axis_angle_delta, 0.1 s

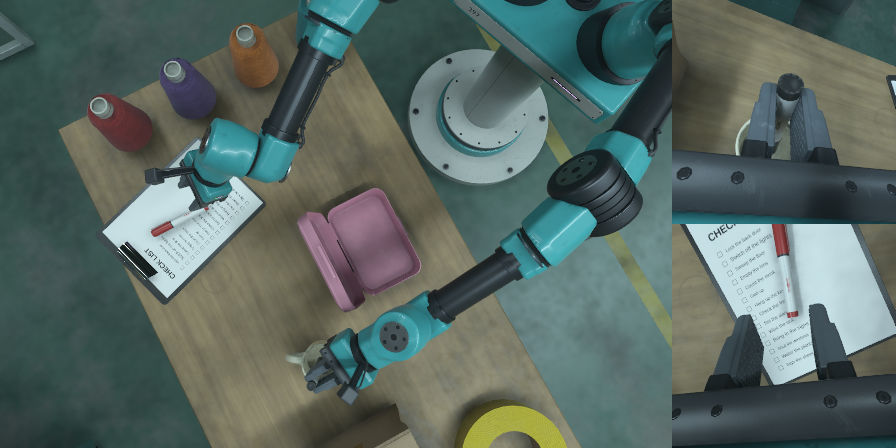R 919 -294 148, 54 -20 -82, -35 -94 0, 40. L 1009 123 180, 87 -24 -44, -21 -97 10, 15. Camera 869 33 1128, -10 -8 -99, -68 74 1

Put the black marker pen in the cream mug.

left position: -0.1 -0.1 -3.4; rotation: 0.25 0.97 -0.01 1.8; gripper: 0.0
